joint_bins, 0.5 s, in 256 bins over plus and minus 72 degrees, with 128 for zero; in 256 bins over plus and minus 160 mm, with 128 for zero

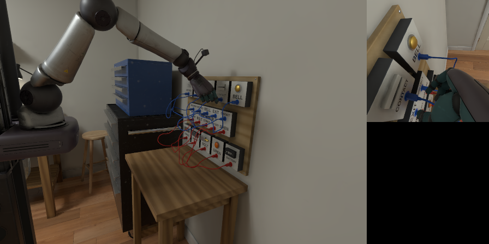R joints 39 43 56 80 107 -54 -32, 721 -95 374, 68 27 -68, -1 -92 -38, 21, tips 15 22 124, 15 73 125, 7 43 74, -10 40 64, -22 40 57. Torso joints 729. Base. Camera 198 -785 456, 46 86 -23, 88 -46 4

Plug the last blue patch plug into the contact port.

167 129 154 147 152 147 101 58 128 130 128 127 124 129 128 128 128 128 128 129 129 127 129 128 127 128 128
